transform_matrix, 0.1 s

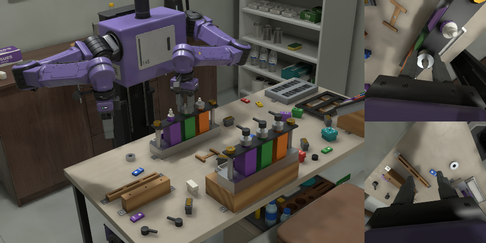R 400 -420 201, 0 0 -100, -84 54 0, 50. L 390 -79 155, 0 0 -100, -93 -37 0, 34. Base. Camera 1576 -1066 926, -68 56 -47, 65 76 -5
right matrix: -0.540 -0.842 -0.004 0.400 -0.842 0.540 0.002 -0.420 0.000 0.004 -1.000 0.201; gripper: 0.050
left matrix: 0.369 -0.929 0.000 0.390 -0.929 -0.369 0.001 -0.079 -0.001 0.000 -1.000 0.155; gripper: 0.034
base: 0.000 0.000 0.000

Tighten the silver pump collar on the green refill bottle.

right matrix: -0.540 -0.842 -0.003 0.400 -0.842 0.540 0.002 -0.420 0.000 0.004 -1.000 0.201
left matrix: 0.311 -0.950 0.002 0.390 -0.950 -0.311 0.002 -0.079 -0.001 -0.002 -1.000 0.155; gripper: 0.024
